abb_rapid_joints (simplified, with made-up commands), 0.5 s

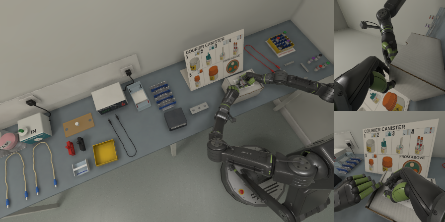R joints 50 20 -60 88 41 -46 71, 566 61 128, -2 69 -72, 100 2 -1, 10, tips 15 34 124, 24 60 125, 6 60 125, -10 40 66, -21 39 59. L joints 61 46 -102 84 -114 -39 152, 575 113 107, 79 -42 -44, -4 68 -73, 9, tips 16 -30 124, 15 -64 125, 6 -43 74, -10 -40 66, -21 -39 59. Torso joints 452. Base. Camera 174 678 1183, 36 -11 -93, -38 -92 -4
T_ROB_R: MoveAbsJ [50.1,20.4,-59.7,87.6,40.9,-46.0,71.5], v10, fine, tool0;
T_ROB_R: g_MoveTo 10.4;
T_ROB_R: Set_thumb [14.9,34.4,124.5];
T_ROB_R: Set_index [24.0,59.5,125.2];
T_ROB_R: Set_middle [6.3,59.9,125.4];
T_ROB_R: Set_ring [-9.6,39.9,65.6];
T_ROB_R: Set_little [-21.3,39.4,59.4];
T_ROB_L: MoveAbsJ [60.8,46.1,-101.5,84.0,-114.0,-38.7,151.6], v10, fine, tool0;
T_ROB_L: g_MoveTo 8.7;
T_ROB_L: Set_thumb [15.7,-30.0,124.4];
T_ROB_L: Set_index [15.3,-64.2,125.3];
T_ROB_L: Set_middle [6.4,-43.3,74.2];
T_ROB_L: Set_ring [-10.2,-40.1,65.7];
T_ROB_L: Set_little [-21.2,-39.3,59.4];
Set_torso [451.7];
Set_base [0.0,0.0,0.0];

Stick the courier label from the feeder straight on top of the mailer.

T_ROB_R: MoveAbsJ [50.1,22.5,-59.1,89.5,42.6,-46.8,70.8], v30, fine, tool0;
T_ROB_R: g_MoveTo 11.3;
T_ROB_R: Set_thumb [14.8,33.9,124.1];
T_ROB_R: Set_index [23.9,59.4,124.9];
T_ROB_R: Set_middle [6.5,60.9,126.1];
T_ROB_R: Set_ring [-9.7,40.0,65.7];
T_ROB_R: Set_little [-21.0,39.4,59.5];
T_ROB_L: MoveAbsJ [60.8,46.0,-101.4,84.1,-114.0,-38.7,151.5], v10, fine, tool0;
T_ROB_L: g_MoveTo 5.0;
T_ROB_L: Set_thumb [16.8,-33.0,123.5];
T_ROB_L: Set_index [15.2,-64.0,125.3];
T_ROB_L: Set_middle [6.4,-43.3,74.0];
T_ROB_L: Set_ring [-10.3,-40.0,65.7];
T_ROB_L: Set_little [-21.5,-39.3,58.8];
